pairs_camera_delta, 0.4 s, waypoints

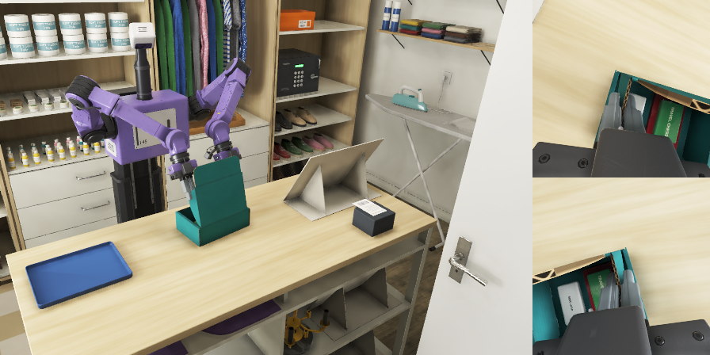R -265 66 1557, 29 96 -1, -82 24 -52, 7. L -114 14 1679, 34 94 4, -66 28 -70, 7. Base. Camera 923, 4 -90 -44

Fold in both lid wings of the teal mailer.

R: position x=-25 y=+22 z=+38 rotation rx=-18.2 ry=+6.4 rz=-14.6 grip=-2 | L: position x=-22 y=+22 z=+41 rotation rx=-17.8 ry=+6.5 rz=-15.4 grip=-2 | base forward=+0 left=+0 turn_left=+0.0
